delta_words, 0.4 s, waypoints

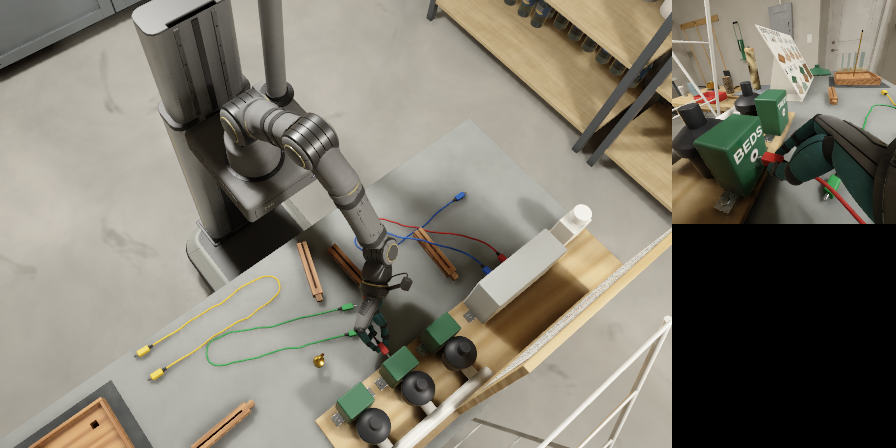R 149 1289 322, 46 64 -61, -80 0 -60, 4, tips 13 27 104, 13 48 105, 5 38 53. Base. Camera 1350, 4 90 43, 100 -4 0

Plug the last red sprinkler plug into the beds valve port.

R right 5 up 1 near 7 tipaway 0 close 4t501514496i502487495m500500500 B500499500
